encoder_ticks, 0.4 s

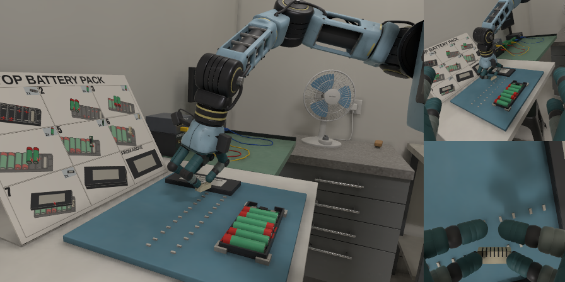R joints 107 12 -125 84 -82 64 12, 532 -63 61, 18 -11 -98, -56 -83 -1, 8, tips 19 -13 106, 19 11 105, -19 19 109, -19 -19 109. L joints 46 127 -74 119 17 77 135, 312 329 289, 34 -94 -7, -91 -32 -26, 112, tips 19 66 131, 19 -66 131, -19 -66 131, -19 66 131. Torso joints 705. Base. Camera 474 488 276, 5 -97 -22, -100 -6 4
3264,2181,631,3002,1119,2775,2180,8,19,-13,106,19,11,105,-19,19,109,-19,-19,109,2568,3496,1210,3406,2236,2926,3584,112,19,66,131,19,-66,131,-19,-66,131,-19,66,131,705,0,0,2048

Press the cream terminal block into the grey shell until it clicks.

3325,2187,598,3149,1186,2817,2717,7,19,-13,106,19,11,105,-19,10,104,-19,-10,104,2568,3498,1212,3407,2237,2926,3585,112,19,66,131,19,-66,131,-19,-66,131,-19,66,131,705,0,0,2048
